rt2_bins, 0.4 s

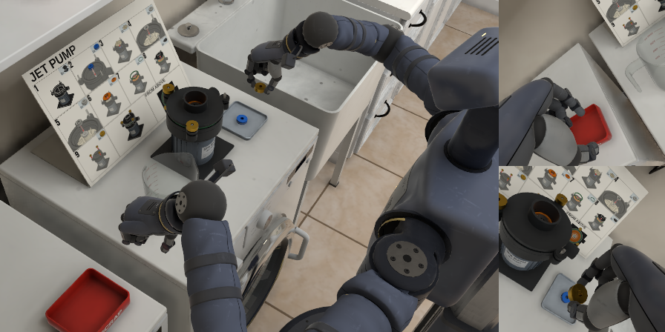R 511 -169 204, 0 0 -100, 100 0 0, 11, tips 15 29 124, 15 65 125, 7 45 63, -10 42 56, -22 42 51. L 464 320 216, 0 0 -100, -100 0 0, 25, tips 15 -19 125, 15 -75 125, 6 -43 74, -10 -40 66, -22 -39 59. Base. Camera 118 760 1059, 26 -61 -75, -86 -49 11

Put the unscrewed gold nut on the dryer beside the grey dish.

0 106 115 59 128 128 128 255 128 128 128 128 128 128 128 128 128 128 128 128 128 128 128 128 128 128 128 128 128 189 128 128 128 128 128 128 128 128 128 128 128 128 128 128 128 128 128 128
